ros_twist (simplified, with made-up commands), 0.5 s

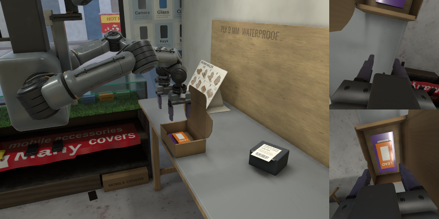R 572 -3 153, 0 3 -100, 100 2 1, 74. L 566 221 129, 0 -2 -100, -100 -2 0, 50. Base. Camera 211 -1048 637, 25 89 -37, 96 -28 -3

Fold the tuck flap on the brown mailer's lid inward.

right_twist: {linear: {x: -0.003, y: -0.002, z: 0.221}, angular: {x: 0.14, y: -0.02, z: 0.00}}
right_gripper: {position: 0.044}
left_twist: {linear: {x: 0.031, y: -0.057, z: 0.093}, angular: {x: -0.80, y: -0.01, z: 0.00}}
left_gripper: {position: 0.056}
cmd_vel: {linear: {x: 0.000, y: 0.000}, angular: {z: 0.000}}
